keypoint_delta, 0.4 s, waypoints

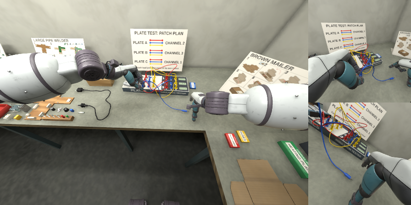R 241 524 378, 4 100 6, 9 -6 99, 86, tips 22 -14 152, 21 130 153, 9 55 93. L -68 376 420, 54 83 -12, -23 1 -97, 0, tips 22 -44 153, 24 -70 155, 9 -56 79. Base. Camera 1353, 0 78 63, 100 0 0

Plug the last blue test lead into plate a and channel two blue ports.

R502500501502498513498502483t500513502i500492502m500500500 L506494500499500496501500504t502485495i503516494m500501501 B500500499
